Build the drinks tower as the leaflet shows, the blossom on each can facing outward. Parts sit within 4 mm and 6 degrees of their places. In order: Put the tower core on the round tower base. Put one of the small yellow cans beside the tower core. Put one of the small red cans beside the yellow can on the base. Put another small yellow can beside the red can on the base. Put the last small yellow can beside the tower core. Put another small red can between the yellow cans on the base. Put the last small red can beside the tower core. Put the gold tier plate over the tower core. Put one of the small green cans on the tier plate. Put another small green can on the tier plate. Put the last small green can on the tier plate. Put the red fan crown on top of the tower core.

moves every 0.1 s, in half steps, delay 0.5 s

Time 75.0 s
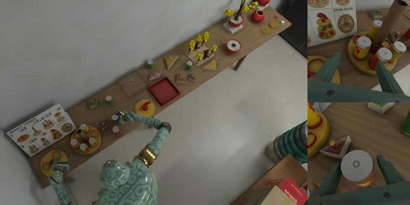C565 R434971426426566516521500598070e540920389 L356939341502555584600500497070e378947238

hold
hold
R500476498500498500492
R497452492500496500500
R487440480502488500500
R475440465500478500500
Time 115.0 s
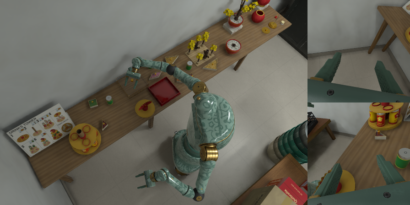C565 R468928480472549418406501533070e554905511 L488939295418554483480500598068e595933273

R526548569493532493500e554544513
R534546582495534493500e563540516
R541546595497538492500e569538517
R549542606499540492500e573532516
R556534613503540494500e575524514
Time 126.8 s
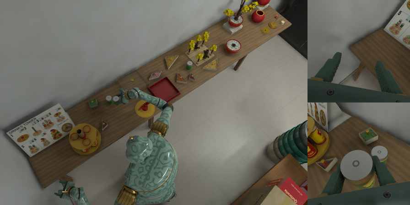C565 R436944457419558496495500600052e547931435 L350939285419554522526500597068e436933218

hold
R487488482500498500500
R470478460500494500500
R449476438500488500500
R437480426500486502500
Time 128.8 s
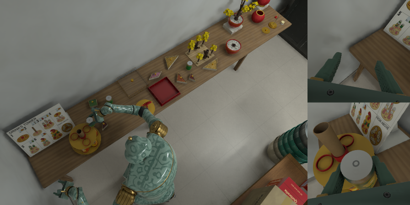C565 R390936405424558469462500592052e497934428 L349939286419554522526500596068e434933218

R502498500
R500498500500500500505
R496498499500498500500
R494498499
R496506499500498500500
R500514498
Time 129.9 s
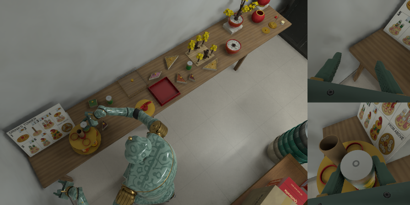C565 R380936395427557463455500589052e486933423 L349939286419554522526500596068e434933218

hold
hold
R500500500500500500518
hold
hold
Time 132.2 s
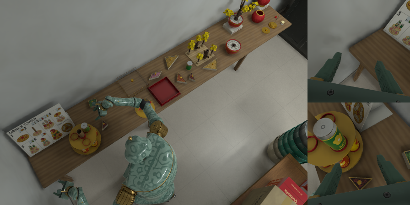C565 R403937422443580482470500595070e501920440 L349939286419554522527500596068e434933218

R554536596505518465500
R545540589504516467500
R531540577502514473500e472474502
R511538551502510482500
R498534529502506488500
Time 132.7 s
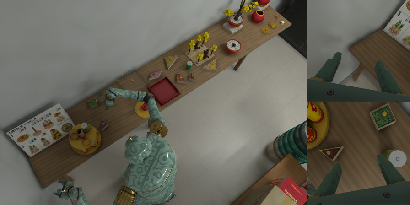C565 R421944448469595495485500599070e508911447 L349939286419554522527500596068e434933218

R493520511
hold
hold
hold
hold
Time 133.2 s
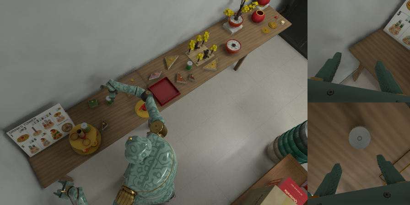C565 R431954470494600499499501600070e503904447 L349939286419554522527500596068e434933218

hold
R480520501
R460542500e451506479
R455556498e444508473
R464558499500502500500
R476548499
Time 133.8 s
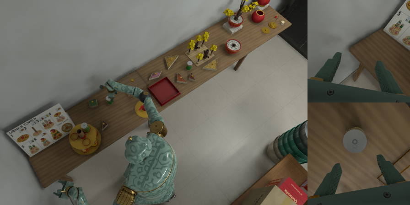C565 R430957471497600500500500600070e500904446 L349939286419554522527500596068e434933218

R486536500
R494520501
hold
hold
R502498500500500500478
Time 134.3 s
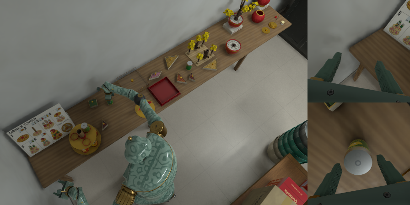C565 R422968471497600500501500600070e489907441 L349939286419554522526500596068e434933218

hold
hold
hold
hold
hold
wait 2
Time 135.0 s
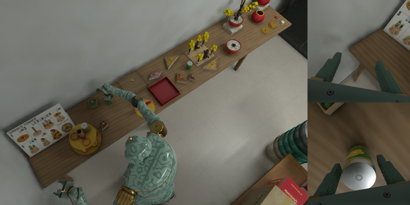C565 R420973472497600500501500600070e485908438 L349939286419554522526500596068e434933218

R500500498500500500495
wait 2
R500476498500496500492
R499454494500492502500
R498442486500484502500
R498442474500474500500
R498442458500468500500
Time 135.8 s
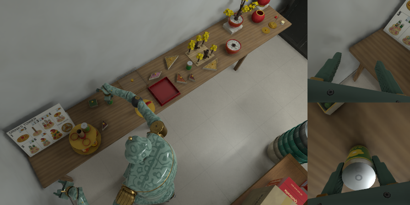C565 R420973472497600500501500600053e485908438 L349939286419554522527500596068e434933218

R502444443500464500500
R507446432500462500500
R508448426500462500500
R507452422498462498500
R507454422498462498500
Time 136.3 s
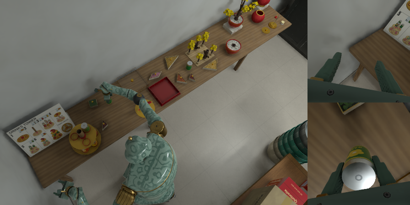C565 R419961467496600500486500599052e489904441 L349939286419554522526500596068e434933218

R505458421500462500500
R503460423500462500500
R500464423498462500500
R496466426498462500500
R492470428500462500500e472492488
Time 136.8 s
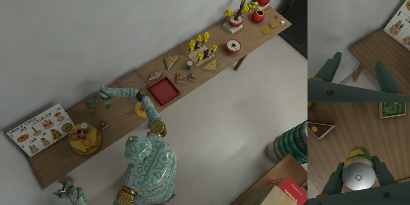C565 R421948448497600499453500588052e494899446 L349939286419554522526500596068e434933218

R488472429500464500500
R484476431500464500500
R483478432500462500500
R481480432500462500500
R477480433500462500500
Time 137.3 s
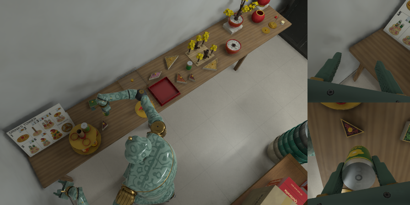C565 R420938428497600498425500566052e493894446 L349939286419554522526500596068e434933218

R475484433498462500500
R470486431498462500500
R466488432500464500500
R462490431500464502500
R460494429500462502500e448494449
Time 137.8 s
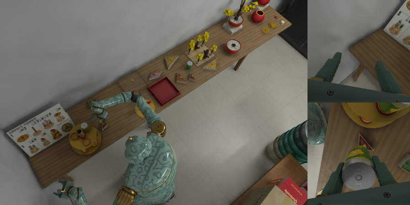C565 R416933410499600497407500536052e483891441 L349939286419554522526500596068e434933218

R458496431500462500500e450496442
R454500432500462500500
R453502436500464502500
R454506442500462502500
R455510450498464502500
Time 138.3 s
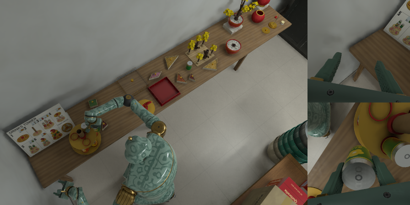C565 R406930392500600497400500501052e470886430 L349939286419554522526500596068e434933218

R459516463498468502500
R466520476500472502500
R478524489500480500500
R487526496500488500500
R494516499
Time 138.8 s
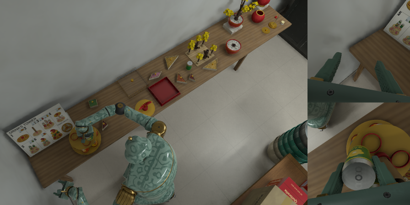C565 R393932375502600497406501466052e457884413 L349939286419554522526500596068e434933218

hold
R502498500
hold
R502498500500500500505
R500506502502500500500
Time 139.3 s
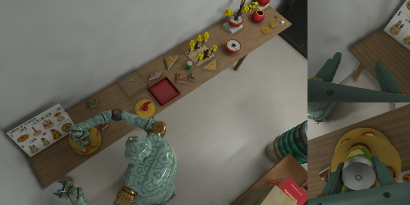C565 R387937370502600497414500449052e451885402 L349939286419554522526500596068e434933218

R501514504
R501516504
R500516502
R502512500
R502510500
hold
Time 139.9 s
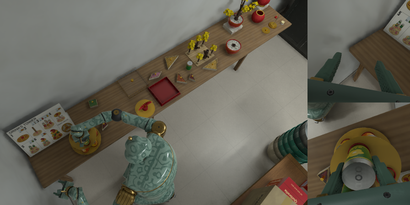C565 R386939370502600497414500448052e451886401 L349939286419554522526500596068e434933218

hold
R500500500500500500517
hold
R502500500
R502500500
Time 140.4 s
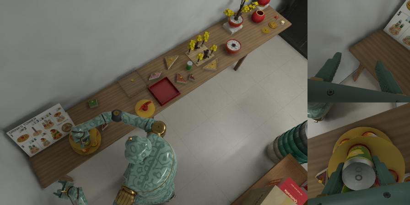C565 R386943370502600498414501448053e451889401 L349939286419554522526500596068e434933218

hold
hold
R499474504
R497446508
R497426510498506498500
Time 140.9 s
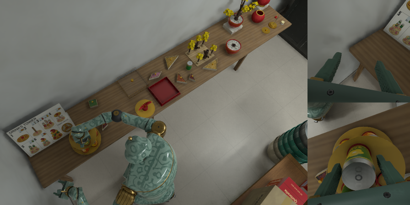C565 R386943370502600498414501448070e451889401 L349939286419554522526500596068e434933218

R499418510493512495500
R498428514487516494500
R499444520485522494500
R500458526481526493500
R500468526479528491500
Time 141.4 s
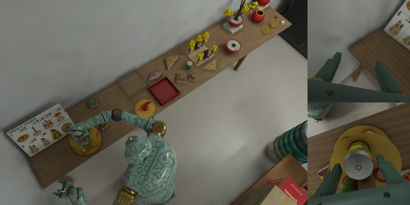C565 R386936372502600498414501449070e451885401 L349939286419554522527500596068e434933218

R498476529479530493500
R496482529479530495500
R494486531477530495500
R494486529477530497500
R492488529478530499500
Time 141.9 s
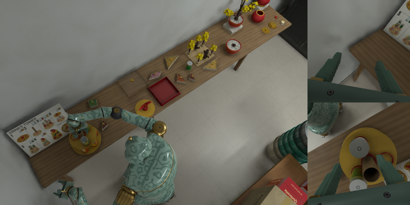C565 R385920377506598483406500467070e452876401 L349939286419554522527500596068e434933218

R492490531478530499500
R491490534478532501500e515526534
R490492532480530503500
R489492534478530503500
R488490532478530505500
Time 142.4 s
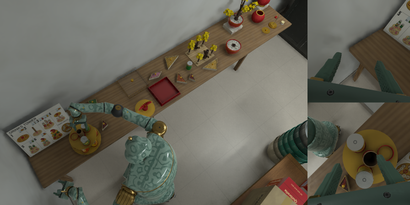C565 R384916384503593463400500492070e453877406 L349939286419554522527500596068e434933218

R488492532479530507500
R489490534479532509500
R489490534481532509500
R489490534481530509500
R487490534481530511500
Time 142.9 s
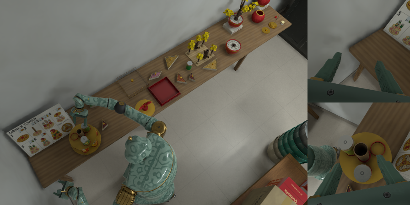C565 R380914394487582444403501523070e457882414 L349939286419554522527500596068e434933218

R487490534482530513500
R488490532482530513500
R488490532484528512500
R489492526489522510500
R493492519493516507500
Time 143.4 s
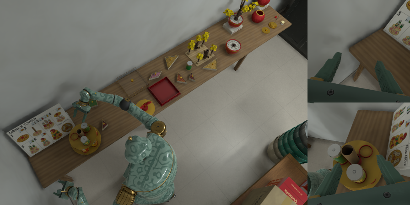C565 R377911402464569437413500550070e465892425 L349939286419554522527500596068e434933218

R495496511497508505500
hold
hold
hold
hold
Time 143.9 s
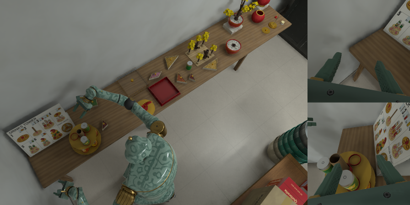C565 R374909410444557440427500568070e472901430 L349939286419554522527500596068e434933218

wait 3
B499499500
B498495498
B495490497
B493484495
B490479493
B488474491
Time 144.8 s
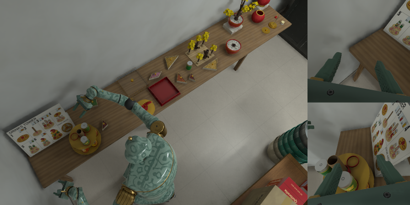C565 R373909411441555441429500571070e473903431 L349939286419554522527500596068e434933218

B486470490
B483465489
B481461488
B480458487
B478455485
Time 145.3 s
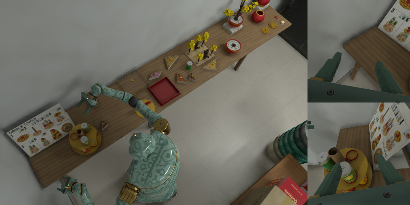C565 R382909419440555442431500572070e480903436 L355939294419554524528500596068e438933224

B477452484
B476451484
B475449484
B475448483
B475447483
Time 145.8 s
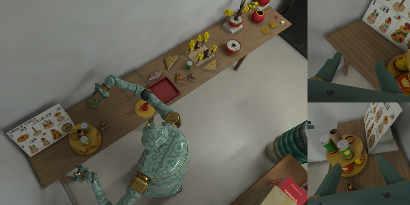C565 R404909440437555445434500575070e503903451 L372939316421554527533500595068e451933241

B474447483
B474448483
R501498496 B475449483
B476451484
B478453485
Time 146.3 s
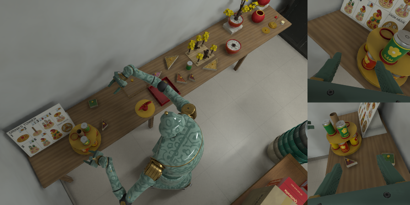C565 R437909465434555449439500579070e535903470 L397939344422554532538500592068e470933263

B479455485
B480459486
B482463488
B484467490
B486471491
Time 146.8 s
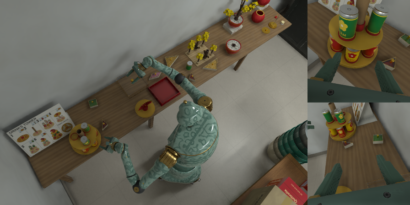C565 R471909489431555453444500583070e570903487 L423939370425554537544500590068e492933285

B489477492
B491481494
B494486496
B496491497
hold
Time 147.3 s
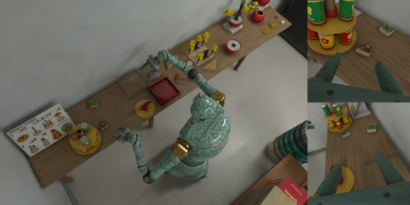C565 R496909504429555456448500585070e597903500 L443939387426554540548500588068e510933302

B499496499
B498491498
B497484495
B496477493
B494471492
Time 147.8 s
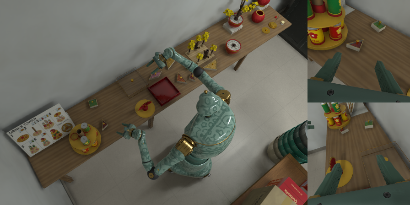C565 R508909511428555458449500586070e609903504 L452939396427554542550500587068e517933308

B493466491
B492461489
B491455487
B490451486
B489448485
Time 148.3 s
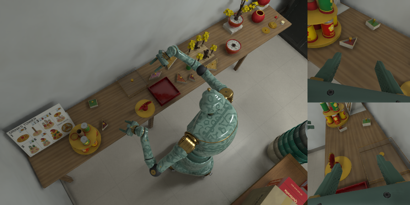C565 R516909518427555459451500587070e616903509 L459939403428554543551500586068e522933314

B489445484
B488442483
B488440483
B488440483
B488440483
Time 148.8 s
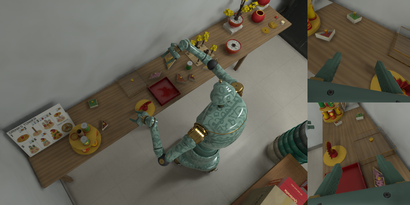C565 R542909537425555462455500589070e640903523 L479939425430554546555500583068e537933332

B487440483
B487441483
B488443483
B489446484
B490449485
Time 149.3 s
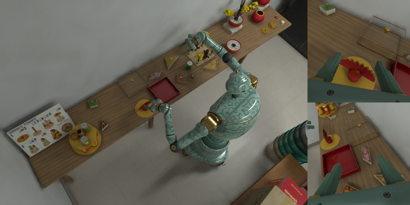C565 R574909559423555467460500592070e674903541 L505939451433554550560500580068e559933357

B491454487
B491458488
B492463489
B494468491
B495474493
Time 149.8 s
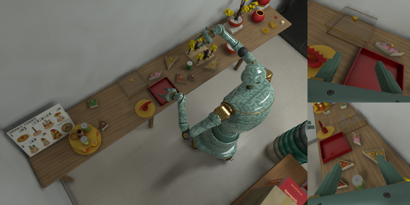C565 R611909581421555472466500594070e709903557 L535939478436554554565500576068e584933381

B496480494
B497486496
B499493498
hold
hold
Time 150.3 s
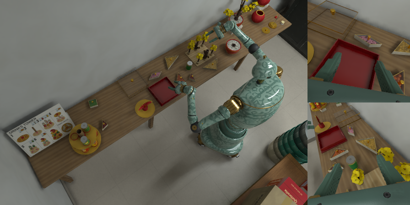C565 R639909596420555475470500595070e735903567 L559939497438554557568500573068e601933396

hold
hold
hold
hold
L500500502
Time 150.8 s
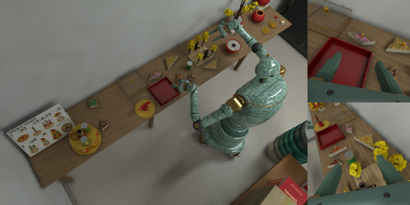C565 R645909599420555476471500596070e742903569 L564939500439554558569500572068e606933401

L504500518497508496500
L507500535493516493500
L507502552491522491500
L511504565488528489500
L512504573484530488500
L514502573484532488500e480490577
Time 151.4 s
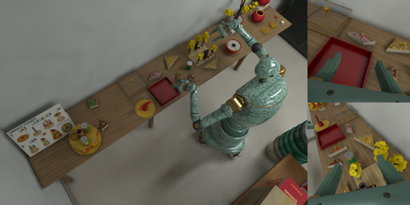C565 R645909599420555476471500596070e742903569 L563939500439554558569500572068e606933401

L514502573484532490500
L514504571483532490500
L512502571483532492500
L514502569483532492500
L513502567483530494500
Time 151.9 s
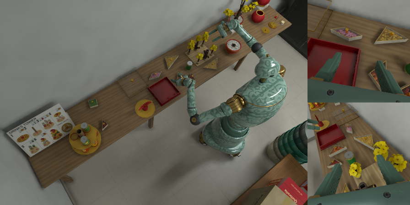C565 R645909599420555476471500596070e742903569 L566940515457565563583500556068e600929413

L510502561485528496500
L509500547488522498500
L509498533490516499500
L506498517
L503498504500502500500
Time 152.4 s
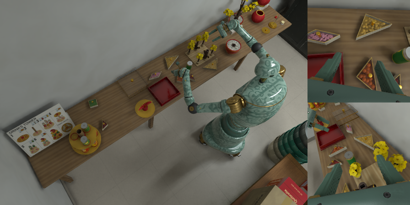C565 R645909599420555476471500596070e742903569 L569942535482578560596500529068e597924436

hold
hold
L500500500
L504500501498498498500
L519498505497496496500
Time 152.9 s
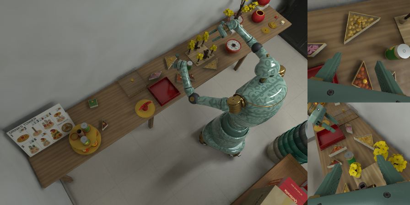C565 R645909599420555476471500596070e742903569 L571942546494584554599500511068e599918452

L538496513495492493500
L557496518493488491500e505492520
L574494522490484489500e505486524
L586496520488478487500e508484529
L591496518486474488500e509482533
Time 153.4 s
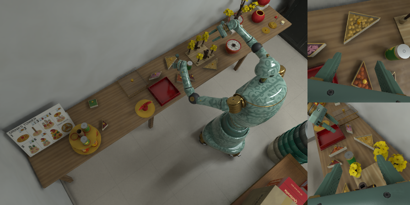C565 R645909599420555476471500596070e742903569 L571942546494584554599500512068e599918452

L595498513485472492500e509480535
L594500507485470496500e511478535
L589500502486468498500e513478535
L578502495488468500500e513478533
L567504491492470503500e510480527
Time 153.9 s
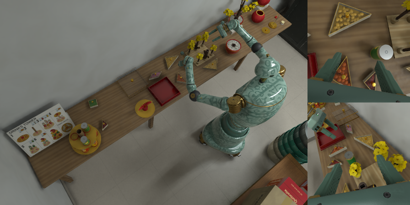C565 R645909599420555476471500596070e742903569 L588941551495588546596492525068e601916458

L557504490495474505500e509482523
L545504488495478505500e509484519
L531502492497484505500e508488515
L517502494498490502500e505492507
L508500497
